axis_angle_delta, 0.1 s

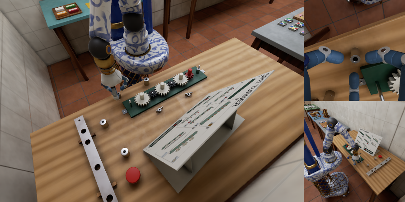R 302 -241 878, 0 0 -100, 76 65 0, 38, tips 0 -27 132, 24 13 132, -24 13 132. Base. Camera 771 -299 1423, -51 26 -82, 52 86 -5

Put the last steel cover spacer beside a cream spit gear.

position: 0.0 0.0 0.0; gripper: 3.5; thumb: 0.0 0.3 0.0; index: -0.2 -0.1 0.0; middle: 0.2 -0.1 0.0
base: 0.0 0.0 0.0
